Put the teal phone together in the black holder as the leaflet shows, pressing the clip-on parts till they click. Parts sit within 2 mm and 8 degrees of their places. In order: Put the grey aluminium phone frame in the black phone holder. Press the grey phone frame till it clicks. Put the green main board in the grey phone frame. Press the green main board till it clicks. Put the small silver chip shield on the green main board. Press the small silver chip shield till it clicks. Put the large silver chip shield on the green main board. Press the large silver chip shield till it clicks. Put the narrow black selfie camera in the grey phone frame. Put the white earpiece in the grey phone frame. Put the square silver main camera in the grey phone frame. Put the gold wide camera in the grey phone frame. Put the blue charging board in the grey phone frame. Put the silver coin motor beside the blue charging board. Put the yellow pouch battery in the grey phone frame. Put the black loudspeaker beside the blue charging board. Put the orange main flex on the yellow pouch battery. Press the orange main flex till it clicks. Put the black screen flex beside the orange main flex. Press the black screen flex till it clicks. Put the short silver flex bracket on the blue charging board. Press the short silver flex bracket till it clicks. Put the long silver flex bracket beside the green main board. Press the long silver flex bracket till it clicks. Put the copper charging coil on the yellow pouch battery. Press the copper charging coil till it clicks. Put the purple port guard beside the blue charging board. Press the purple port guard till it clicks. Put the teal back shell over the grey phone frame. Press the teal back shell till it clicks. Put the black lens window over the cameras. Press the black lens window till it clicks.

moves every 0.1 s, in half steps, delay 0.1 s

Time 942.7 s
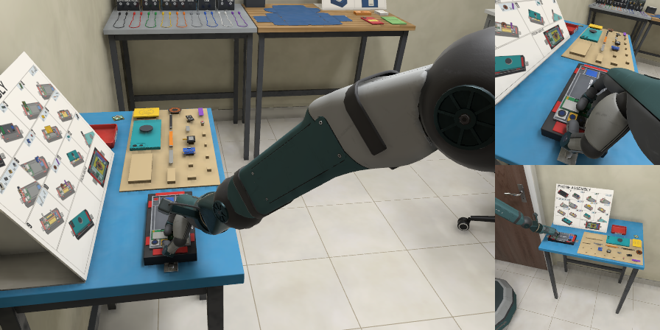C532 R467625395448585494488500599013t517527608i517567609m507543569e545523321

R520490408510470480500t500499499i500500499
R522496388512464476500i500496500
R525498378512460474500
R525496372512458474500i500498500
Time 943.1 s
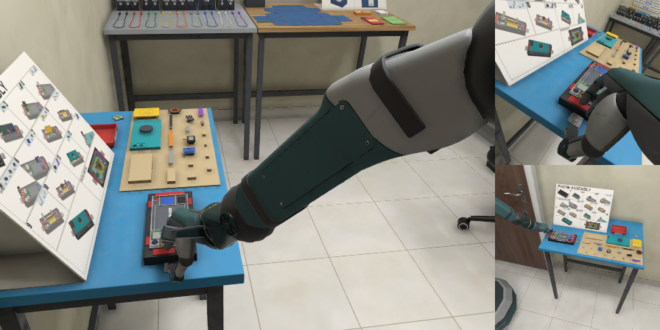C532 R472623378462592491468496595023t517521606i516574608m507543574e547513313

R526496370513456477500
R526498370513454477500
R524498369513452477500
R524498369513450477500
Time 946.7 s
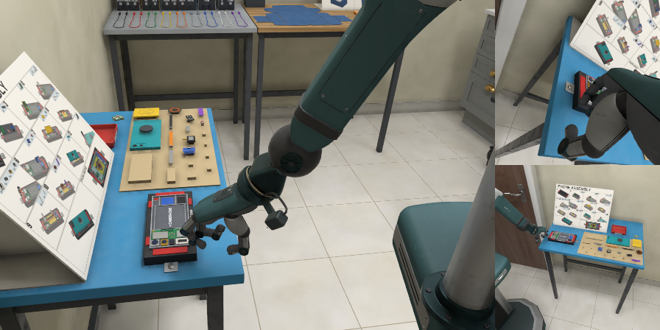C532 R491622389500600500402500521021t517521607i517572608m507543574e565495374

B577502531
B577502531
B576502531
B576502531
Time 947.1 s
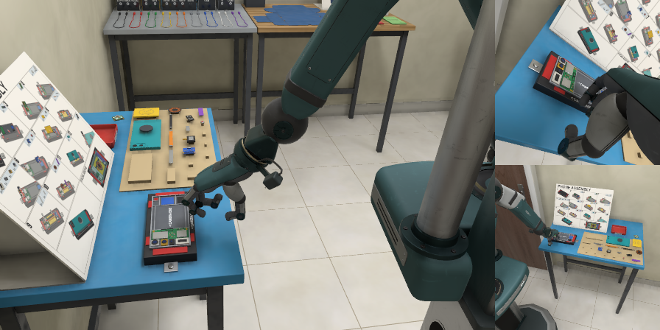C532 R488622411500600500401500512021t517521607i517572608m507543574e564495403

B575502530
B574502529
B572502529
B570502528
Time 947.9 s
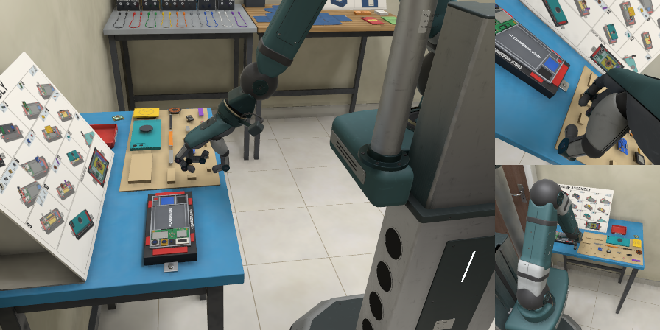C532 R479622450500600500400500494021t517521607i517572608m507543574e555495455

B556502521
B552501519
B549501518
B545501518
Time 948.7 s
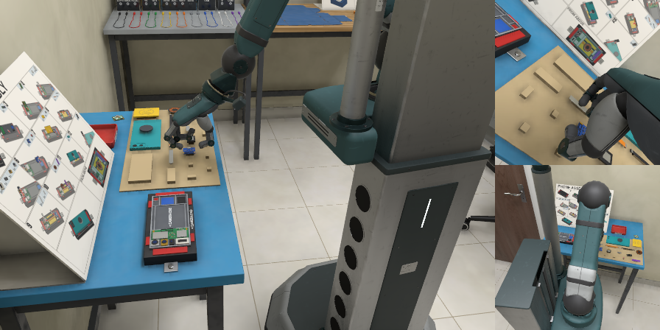C532 R469622474500600500401500483021t517521607i517572608m507543574e543495489

B521501507
B516501505
B512501505
B507501503
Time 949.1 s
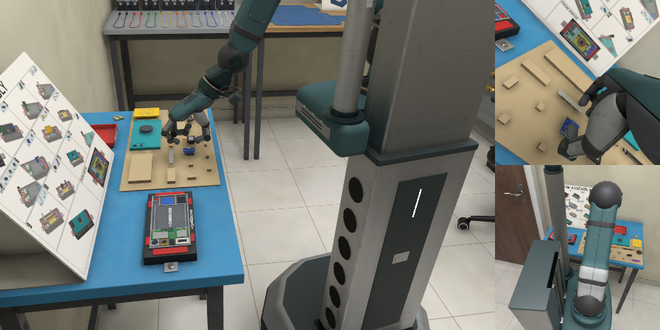C532 R466622480500600500402500481021t517521607i517572608m507543574e540495497

hold
hold
hold
hold
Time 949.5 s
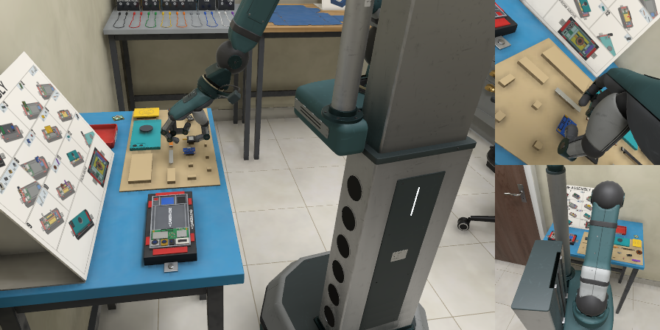C532 R466622481500600500402500481021t517521607i517572608m507543574e539495499

hold
hold
hold
hold
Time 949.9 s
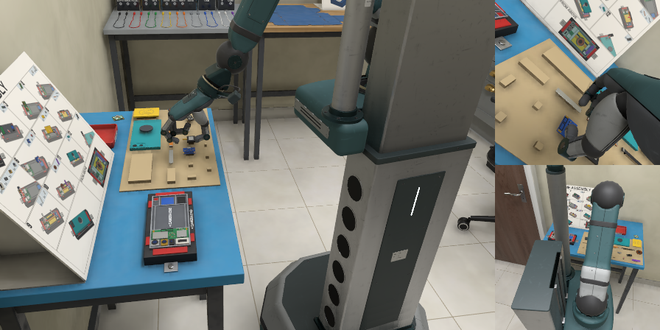C532 R466622480500600500402500481021t517521607i517572608m507543574e540495499

R501520511500502500500 B500500500
R502540520500506500500
R502540515
R503526505
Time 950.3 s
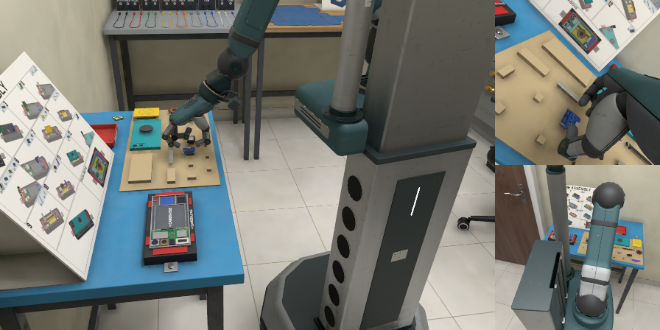C532 R466628483500600500401500483021t517521607i517572608m507543574e536497499

R502512501500500500500
hold
hold
Rt501504500i501495500
hold
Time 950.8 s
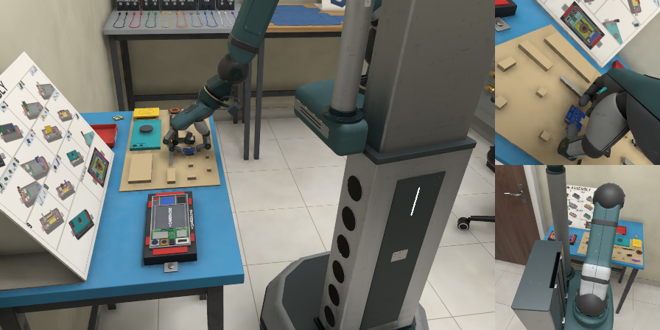C532 R466630483500600500401500483021t517521607i517572608m507543574e534499499

Rt500504500i500495500
Ri500495500
Rt500502500i501495500
Rt500498500i500499500
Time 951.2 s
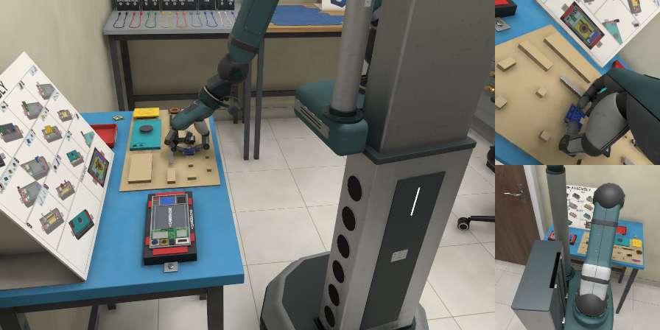C532 R466630483500600500401500483014t517526607i517567608m507543574e534499499

Rt500500499i500499499m500500499
Rm500500497
Rt500503499i500497499
Rm500500497
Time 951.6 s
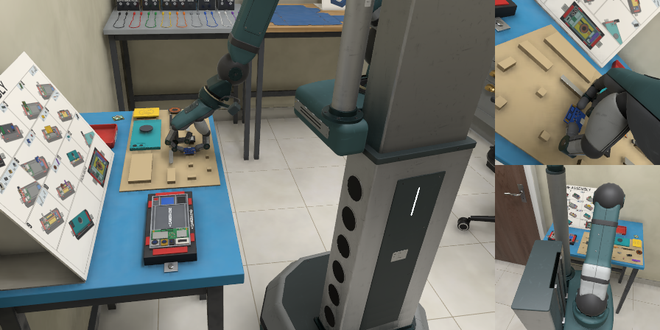C532 R466630483500600500401500483015t517525606i517566608m507543572e534499499

Rm500500497
hold
Rt500501499
R500498500
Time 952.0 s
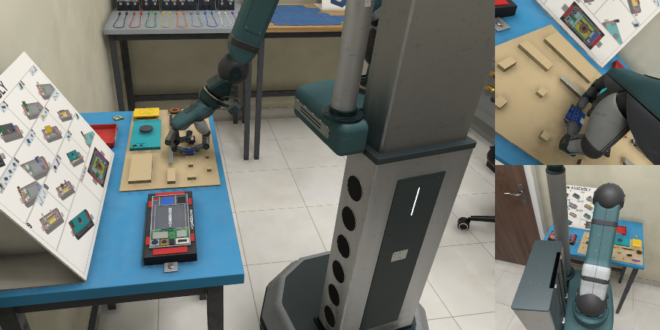C532 R466630483500600500401500483014t517526607i517566608m507543569e534499499

R500484500
R496470499
R474466488500498500500
R449472474500496500500
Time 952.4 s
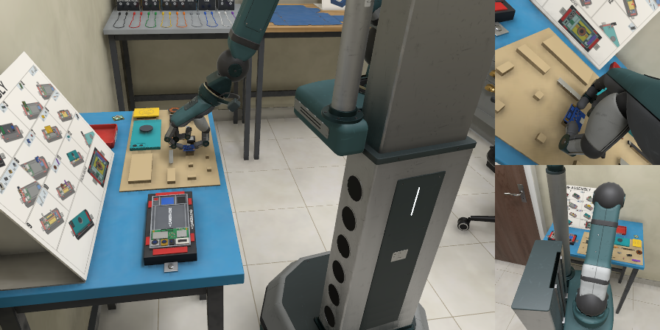C532 R466627483500600500401500483014t518525607i517566608m507543568e536497499

R430482464500496500500
R424490462500496500500
R435494467500496500500
R451494474
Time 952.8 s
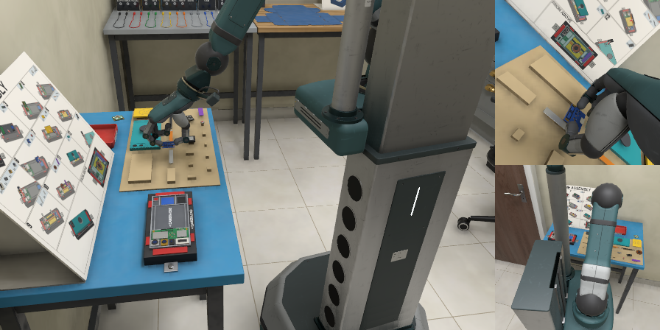C532 R453622476501600500402501480014t518525607i517566608m507543568e533500497

R473496485499498502500
hold
hold
hold
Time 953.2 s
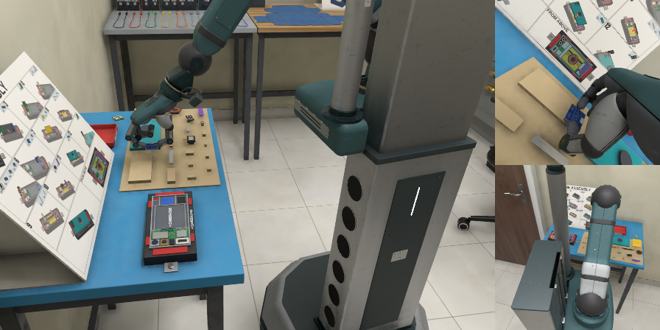C532 R446622473500600500402500479014t518525607i517566608m507543568e530503495

B497500500
B487500499
B473500498
B459500498
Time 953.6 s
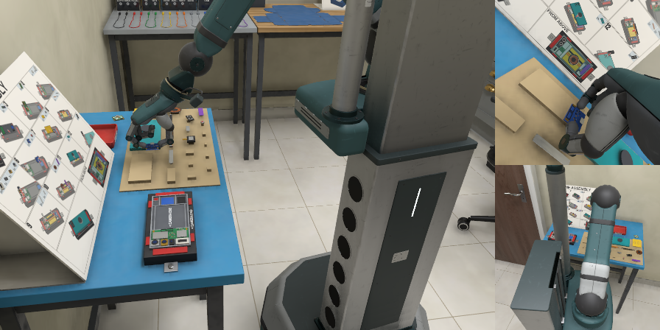C532 R446622472500600499402500480014t518525607i517566608m507543568e530503494

B449500498
B442500497
B438500496
B439500495
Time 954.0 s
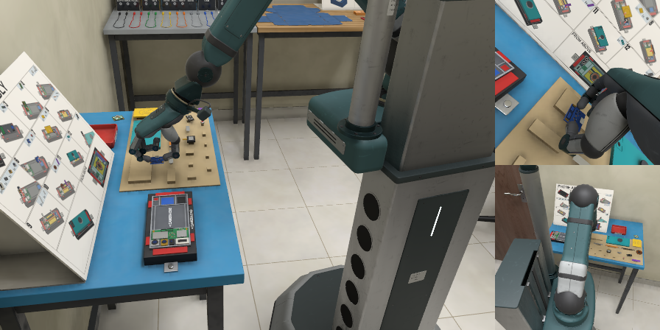C532 R453622455500600500402500481014t518525607i517566608m507543568e537503475

B443500494
B452500495
B463500496
B477500497
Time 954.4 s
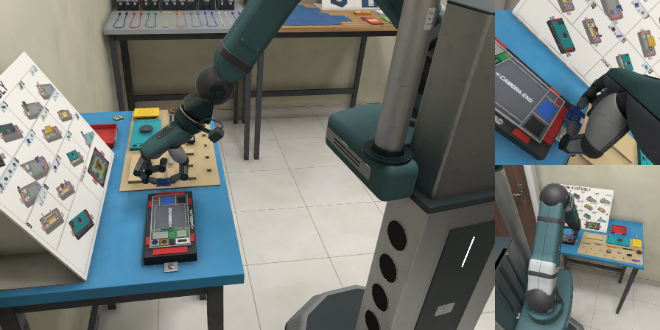C532 R460622434500600500402500482014t518525607i517566608m507543568e545503453

B490500499
hold
hold
hold
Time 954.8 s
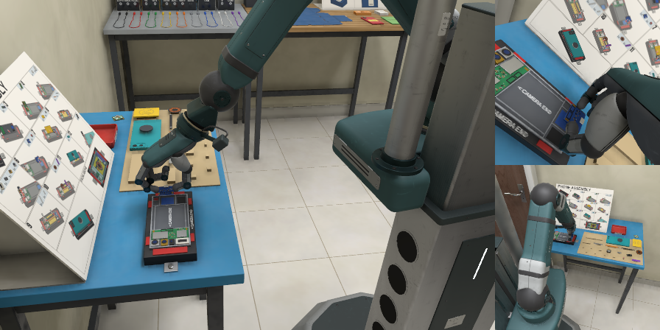C532 R462622428500600500402500482014t518525607i517566608m507543568e546503448

hold
hold
R501512496 B500500500
R505522491500498500500
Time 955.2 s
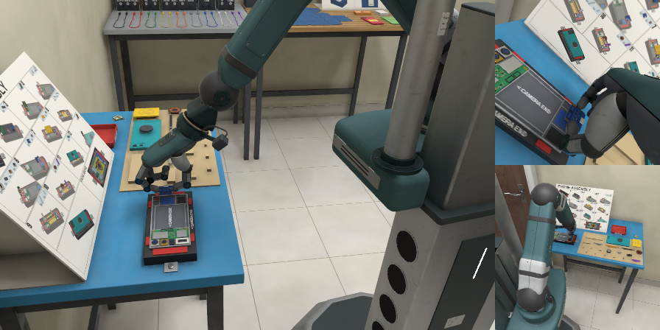C532 R462622429500600500402500482014t518525607i517566608m507543568e546503448

R504522493
R501514498
R500508500
hold
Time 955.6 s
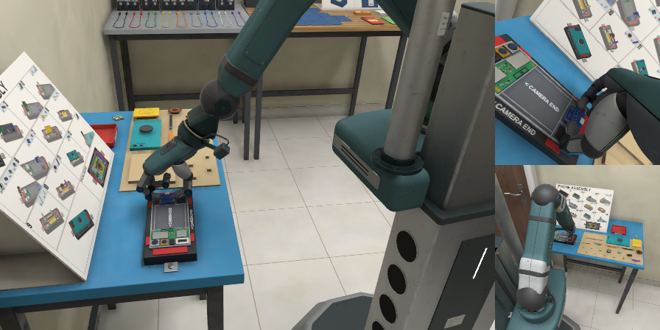C532 R462626427500600500402500481014t518525607i517566608m507543568e544505447

hold
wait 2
R500500500
R500504500
R500506500
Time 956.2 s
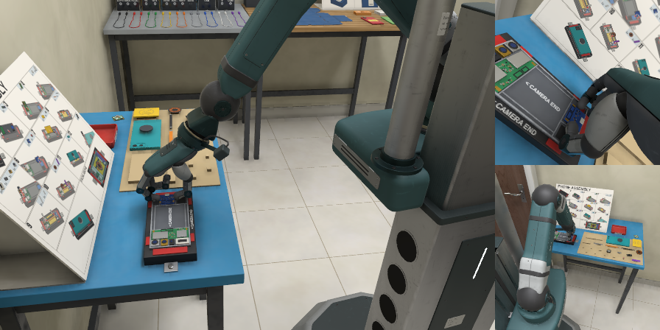C532 R462626427500600500402500481014t518525607i517566608m507543568e544505447

hold
hold
Ri500498499
Rt500501500i500500501
Rt500498500i500502500
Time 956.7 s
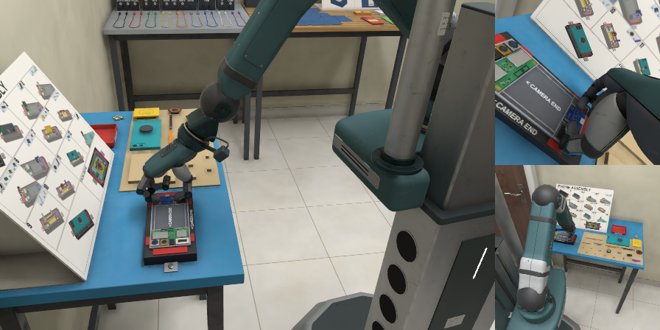C532 R462627427500600500402500482014t518525607i517566608m507543568e544505447

Rt499495500i499505500
hold
Rt500498500
Ri499503500m500500501
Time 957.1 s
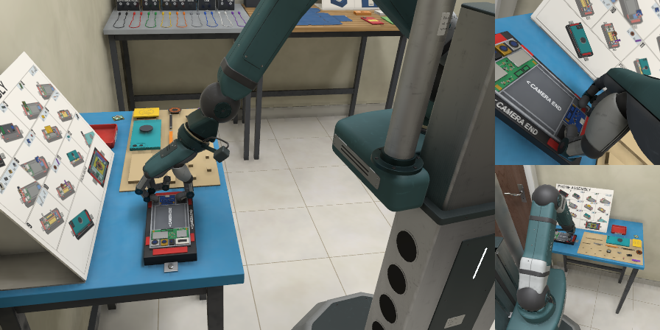C532 R462627427500600500402500482020t517521607i517569607m507543568e544505447

hold
R500500500i500503501
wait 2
R501486511498504499500t500505499i500496500m500500505
R502474526496510499500i500495500
R505476558494520500500t500505500
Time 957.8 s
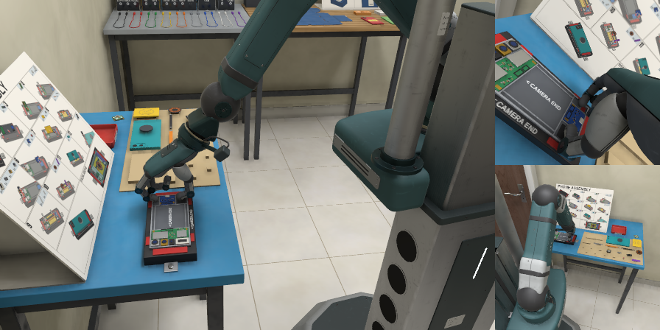C532 R462626428500600499402500483020t517522607i517571608m507543570e544505447

R508488588494528500500i501495500
R511498612492534500500
R512498623491536501500t500502500
R513498628491538501500t500503500i500499500
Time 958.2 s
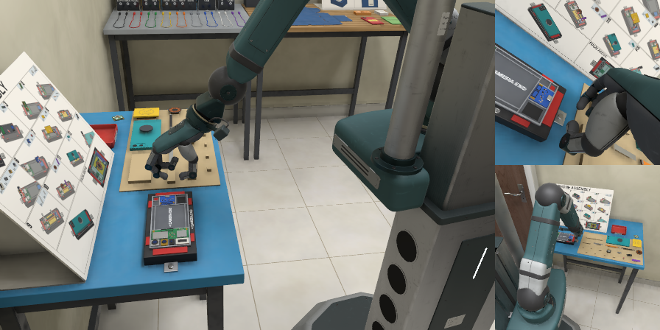C532 R464623444499600494400499502011t517527607i518564608m507543574e547501454

R513500628491538501500t500503500
R512500629491538501500t500500499i500498499m500500499
R514498630493538502500t500501500i500499500m499500500
R514496630492538504500t500501499i500498499m500500499
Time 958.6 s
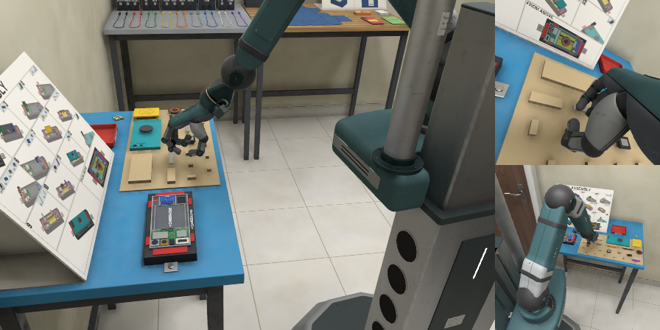C532 R467623469495599488404499529008t517530606i518563608m507543574e549500465

R513498632492538504500m500500498
R513498632492538504500t501500500i500501500m500500501
R514498630492538504500
R517498629492536506500t500500501
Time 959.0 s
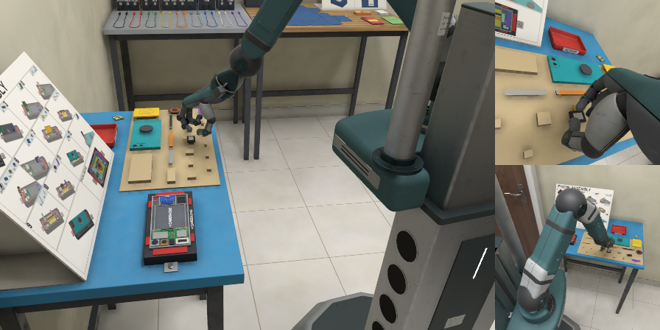C532 R469622495489598484416499555006t517531606i518562607m506543573e551500475

R516500624494534506500
R514500605494528505500
R509498578497522503500
R507500546
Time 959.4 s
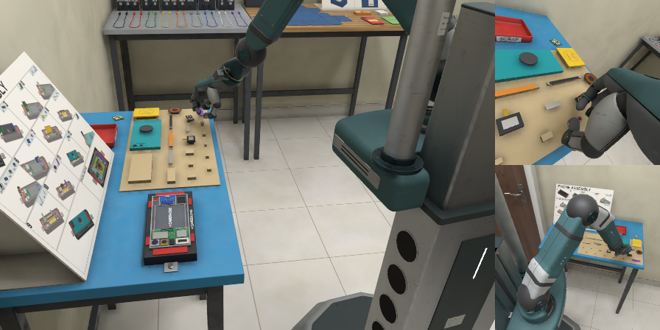C532 R472622519481596482432500574007t518531607i518563607m506543574e552503484

R504500520500504500500
hold
hold
hold
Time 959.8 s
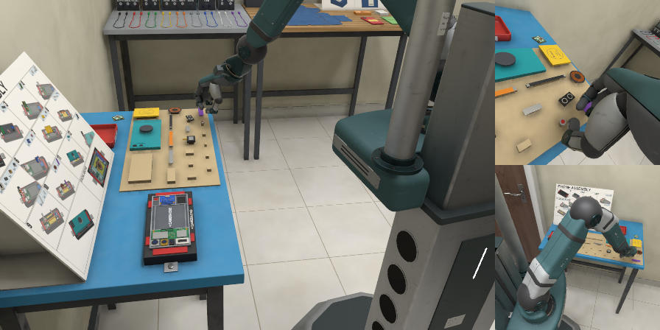C532 R473622525479596482436501577007t518531607i518563607m506543574e552503487

hold
R494522494500498500500
R488542490502496501500
R490542493
R495526496
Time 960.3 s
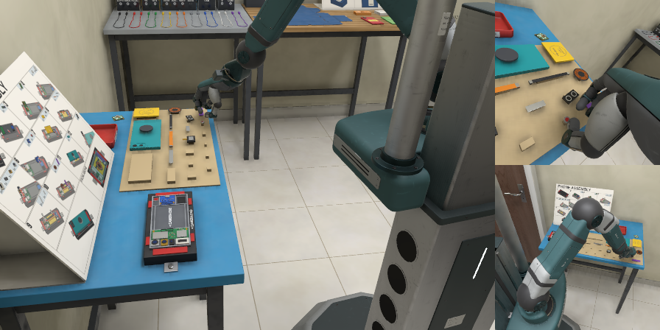C532 R472626524480596482435500576007t518531607i518563607m506543574e550506488

R501512498
hold
hold
Rt500505500i500496501
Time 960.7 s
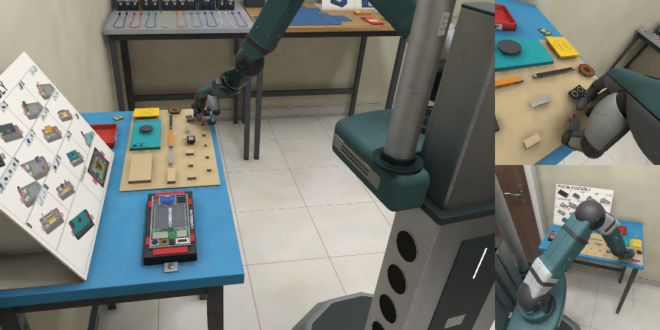C532 R471630524479596482435500576007t518531607i518563607m506543574e548508488

hold
Ri500495500
Ri501494500
Ri501494500
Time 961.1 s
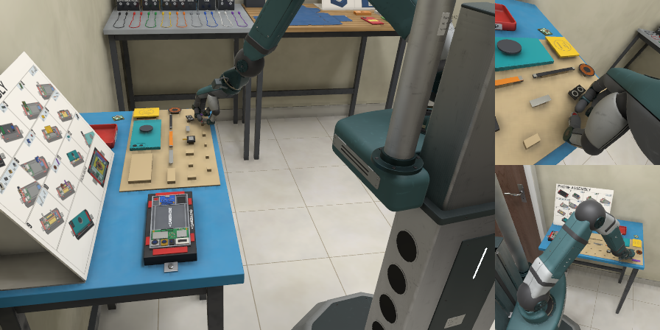C532 R471630524479596482435500576000t518536607i518559608m506543574e548508488

Rt500501500i501495500
Rt500499498i500499498m500500499
Rt500500498i500499498m500500497
Rt500503498i500497498
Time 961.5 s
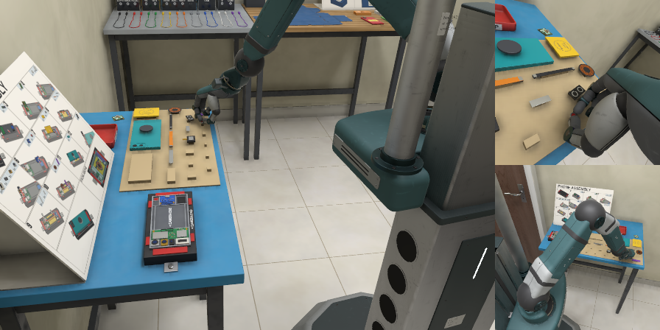C532 R471630524479596482435500576000t517535606i519555608m506543574e548508488

Rm500500497
Rm500500497
Rt501503499
Rm500500498
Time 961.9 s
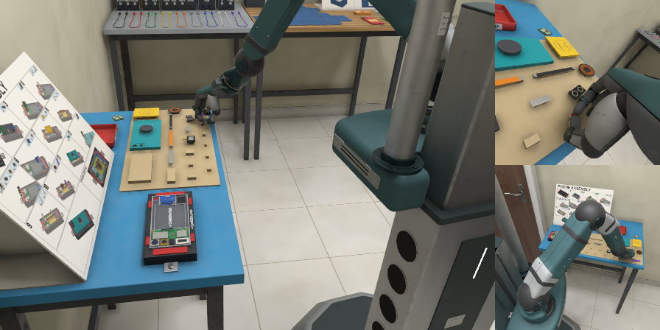C532 R471630524479596482435500576000t517535606i519555608m506543570e548508488

R501496498
R499480496500500500500
R498464487500498500500
R493468456500492500500
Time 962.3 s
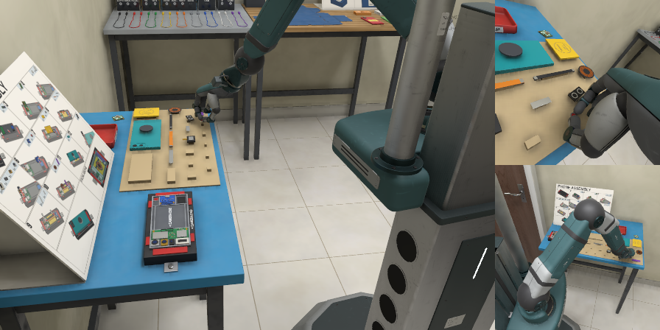C532 R471627523479596482435500576000t518535607i519555608m506543568e549507488

R488482419500484500500
R483492392500478500500
R482496381500476500500
R481498379500476500500
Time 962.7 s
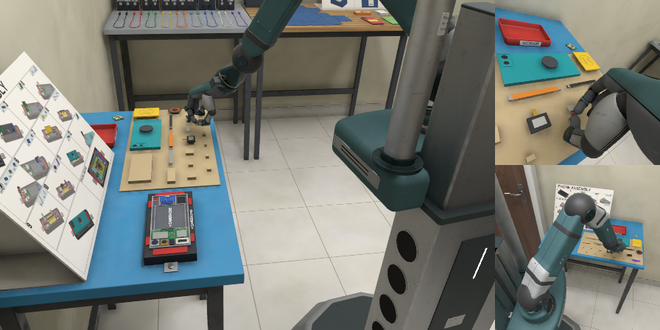C532 R468623506482596480426500567000t518535607i519555608m506543568e550503481

R480498376498476499500
R480496375498476499500
R481496373500474500500
R483498373500474500500
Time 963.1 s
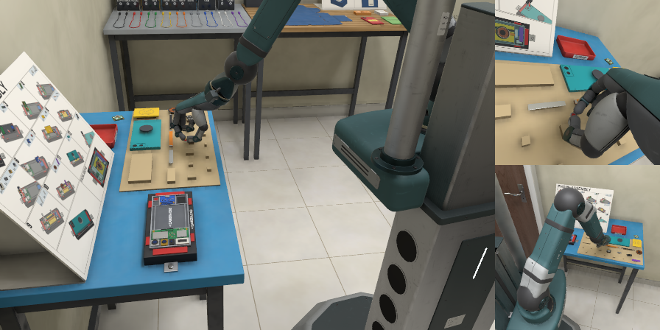C532 R464623481486596477415500553000t518535607i519555608m506543568e548502471

R481498373498476499500
R480498375498476499500
R480496375499476502500
R482498375499476502500
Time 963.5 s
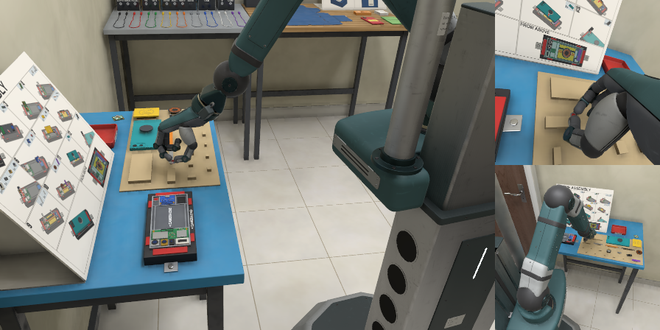C532 R460622455491596475407500536000t518535607i519555608m506543568e546502461

R483498380500478500500
R488498398498482499500
R491498422498486499500
R495498455
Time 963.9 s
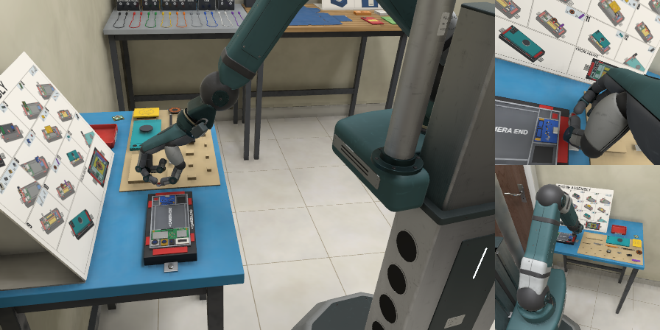C532 R457622433494596474402500522000t518535607i519555608m506543568e544504451

hold
hold
hold
hold
R500510500
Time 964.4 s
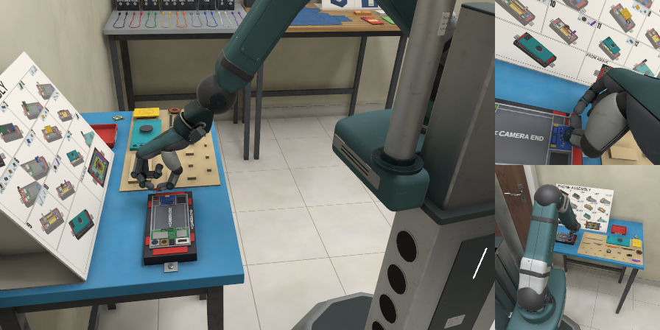C532 R456622429495596473402500520000t518535607i519555608m506543568e544505449

R500522500
R500520500
R500512500
R500506500
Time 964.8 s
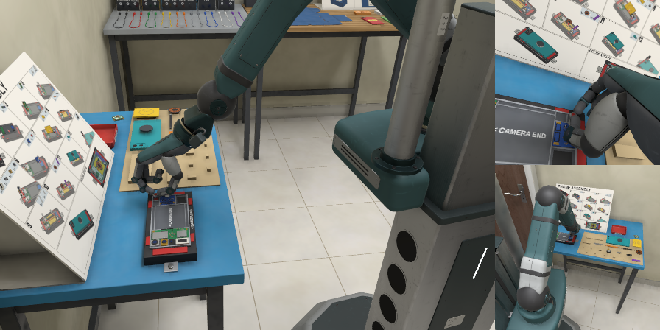C532 R456625429495596473402500520000t518535607i519555608m506543568e542506449

hold
hold
hold
R501500503
hold
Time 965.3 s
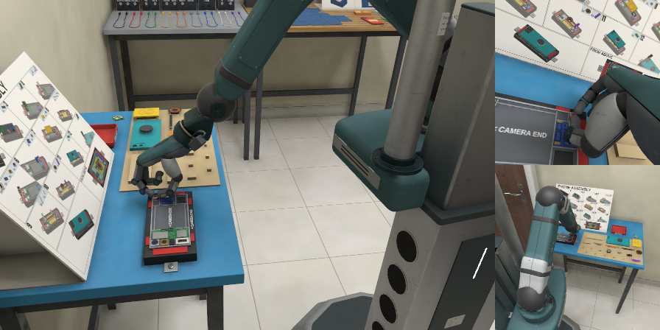C532 R456626429495596473402500520000t518535607i519555608m506543568e542507449

R499502502
R500504500
hold
hold
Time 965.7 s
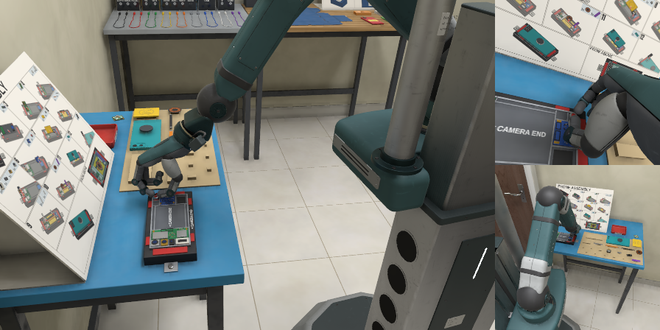C532 R456627429495596473402500520000t518535607i519555608m506543568e541507449

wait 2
Rt500501499i500499499
Rt500501500i500499500
Rt500498500i500502500
Rt500495500i499505500
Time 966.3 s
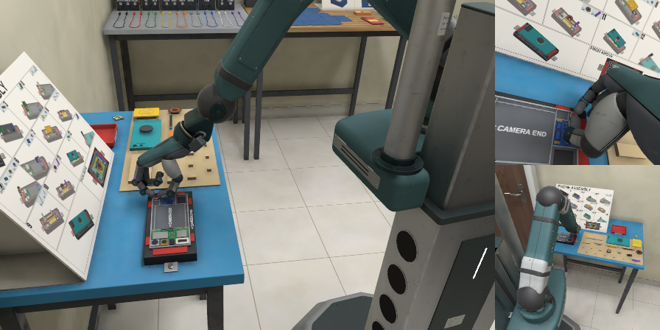C532 R456627429495596473402500520000t518535607i519555608m506543568e541507449

hold
hold
Rt500498501i500501500
Rt500498501
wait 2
R502498501494506505500t498486501i498514500m500500502
